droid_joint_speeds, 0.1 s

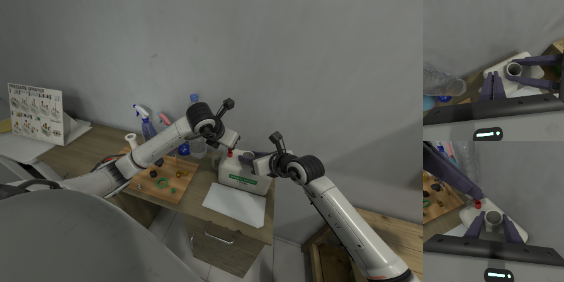R joints 49 2 -58 77 -137 50 -1, 576 185 149, 43 68 -59, 85 -53 0, 49. L joints 31 39 -25 118 -148 91 33, 555 253 188, 63 -4 -78, -6 -100 0, 4. Torso joints 365. Base. Head 36 40. Camera 139 49 594, 62 44 -64, 58 -81 0

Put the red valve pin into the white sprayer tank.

[0.00, 0.00, 0.00, 0.00, 0.00, 0.00, 0.00, 0.69, -0.07, 0.01, -0.02, -0.02, -0.04, -0.09, 0.00, 1.00, 0.000, 0.000, 0.000, 0.00, 0.00, 0.00]
